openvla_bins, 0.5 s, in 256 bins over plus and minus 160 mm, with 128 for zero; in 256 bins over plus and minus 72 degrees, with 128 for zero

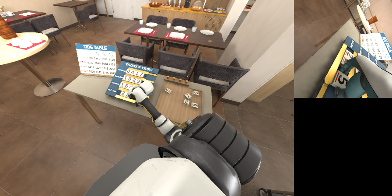R -91 -6 783, 10 35 93, -94 -28 20, 38, tips 15 18 124, 24 71 126, 7 71 125, -10 43 56, -22 42 51. Base. Head -40 50. Camera 674, 2 -62 -78

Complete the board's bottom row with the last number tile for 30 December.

127 111 83 127 128 123 136 128 124 128 128 134 128 128 133 128 128 127 133 128 126 132 128 128 128 128 128
